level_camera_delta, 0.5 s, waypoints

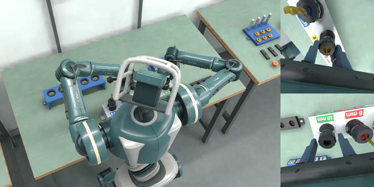R 224 1367 1037, 0 100 0, -86 0 -52, 52. L 5 1366 926, 0 100 0, 20 0 98, 40. Base. Camera 2307, 5 82 57, 100 -6 0

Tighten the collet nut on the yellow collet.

R500500500500442500480 L500501499499605500490 B500500500
